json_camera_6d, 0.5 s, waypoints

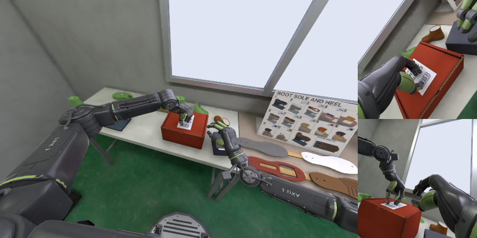R 143 50 546, -53 -28 80, 7 -96 -29, 14, tips 15 32 125, 24 61 125, 6 61 125, -10 40 66, -22 39 59. L 32 16 660, -1 72 69, -66 52 -54, 24, tips 15 -27 124, 24 -66 125, 6 -66 125, -10 -40 66, -21 -40 59. Base. Camera 608, 0 -71 -70
{"right": {"position": [0.143, 0.050, 0.546], "rotation": [-0.843, 0.093, -0.529, 0.075, -0.955, -0.287], "gripper": 0.014, "thumb": [0.015, 0.032, 0.125], "index": [0.024, 0.061, 0.125], "middle": [0.006, 0.061, 0.125], "ring": [-0.010, 0.040, 0.066], "little": [-0.022, 0.039, 0.059]}, "left": {"position": [0.032, 0.016, 0.660], "rotation": [0.750, 0.465, -0.470, -0.661, 0.516, -0.545], "gripper": 0.024, "thumb": [0.015, -0.027, 0.124], "index": [0.024, -0.066, 0.125], "middle": [0.006, -0.066, 0.125], "ring": [-0.010, -0.040, 0.066], "little": [-0.021, -0.040, 0.059]}, "base": [0.000, 0.000, 0.000]}

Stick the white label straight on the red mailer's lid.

{"right": {"position": [0.143, 0.050, 0.546], "rotation": [-0.844, 0.093, -0.529, 0.075, -0.955, -0.287], "gripper": 0.014, "thumb": [0.016, 0.032, 0.125], "index": [0.024, 0.060, 0.125], "middle": [0.006, 0.061, 0.125], "ring": [-0.010, 0.041, 0.065], "little": [-0.021, 0.039, 0.059]}, "left": {"position": [0.030, 0.019, 0.663], "rotation": [0.750, 0.462, -0.473, -0.656, 0.609, -0.445], "gripper": 0.024, "thumb": [0.015, -0.027, 0.124], "index": [0.023, -0.067, 0.126], "middle": [0.006, -0.067, 0.126], "ring": [-0.010, -0.040, 0.066], "little": [-0.022, -0.040, 0.059]}, "base": [0.000, 0.000, 0.000]}
